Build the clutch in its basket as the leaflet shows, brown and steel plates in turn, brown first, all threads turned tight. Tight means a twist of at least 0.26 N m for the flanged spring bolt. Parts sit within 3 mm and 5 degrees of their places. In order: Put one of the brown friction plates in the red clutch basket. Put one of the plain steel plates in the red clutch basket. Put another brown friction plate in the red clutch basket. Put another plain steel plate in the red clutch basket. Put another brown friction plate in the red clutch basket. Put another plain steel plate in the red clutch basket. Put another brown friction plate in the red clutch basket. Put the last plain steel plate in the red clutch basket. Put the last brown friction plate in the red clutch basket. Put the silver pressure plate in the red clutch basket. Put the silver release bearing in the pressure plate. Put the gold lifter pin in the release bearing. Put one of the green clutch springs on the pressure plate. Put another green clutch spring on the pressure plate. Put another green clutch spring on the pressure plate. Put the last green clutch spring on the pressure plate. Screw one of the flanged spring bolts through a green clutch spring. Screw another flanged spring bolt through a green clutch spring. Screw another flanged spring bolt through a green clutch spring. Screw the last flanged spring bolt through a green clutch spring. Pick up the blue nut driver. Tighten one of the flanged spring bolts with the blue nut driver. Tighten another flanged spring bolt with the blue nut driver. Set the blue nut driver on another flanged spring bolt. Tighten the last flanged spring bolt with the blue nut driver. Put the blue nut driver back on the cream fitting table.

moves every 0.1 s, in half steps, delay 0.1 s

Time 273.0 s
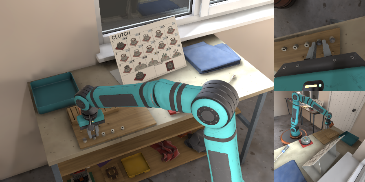C541 R444773484500600500408500460022

hold
R504498500
hold
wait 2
R502498501500500500478
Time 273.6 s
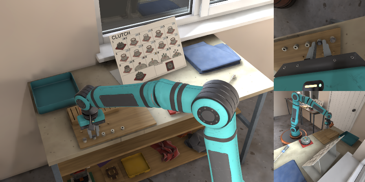C541 R444773484500600500408500460022

hold
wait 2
R503496499
R503490499
R503478499
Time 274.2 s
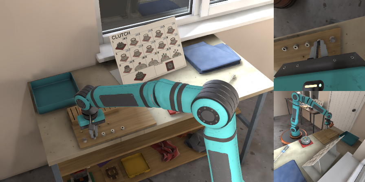C541 R444773484500600500408500460009

R503454499
R504432502500498500500
R518416510500488500500
R536416522500472500500
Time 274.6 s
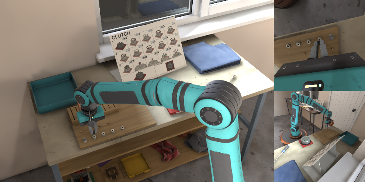C541 R444765484500600500408500460009

R571432543500448500500
R602452560500426500500
R628472575500408500500
R640482584500398500500
